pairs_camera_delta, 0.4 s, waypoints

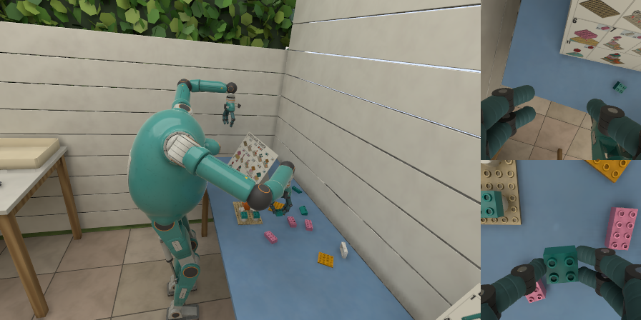R 190 250 1223, -9 90 43, 97 -2 24, 26, tips 0 -21 145, 12 21 147, -12 22 146. L -79 -248 1680, -10 90 42, 52 41 -75, 50, tips 0 34 145, 12 -33 146, -12 -33 146. Base. Camera 827, 9 -90 -42

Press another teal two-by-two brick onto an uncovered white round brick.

R: position x=-79 y=-48 z=+58 rotation rx=+0.0 ry=+1.9 rz=+1.4 grip=-15 thumb thumb_x=+0 thumb_y=+16 thumb_z=-6 index index_x=+0 index_y=-15 index_z=-4 middle middle_x=+0 middle_y=-13 middle_z=-4 | L: position x=+0 y=+0 z=+0 grip=+1 thumb thumb_x=+0 thumb_y=+0 thumb_z=+0 index index_x=+0 index_y=+0 index_z=+0 middle middle_x=+0 middle_y=+0 middle_z=+0 | base forward=+0 left=+0 turn_left=+0.0
